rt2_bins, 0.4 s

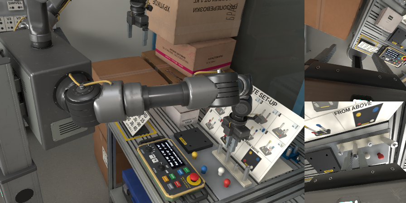R 617 -397 99, 0 0 -100, -21 -98 0, 18. L 551 189 376, 0 0 -100, 0 -100 0, 110. Base. Camera -219 -889 862, 54 65 -53, 79 -61 6

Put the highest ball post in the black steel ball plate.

0 128 128 141 128 128 128 255 128 128 128 128 128 128 0 128 128 128
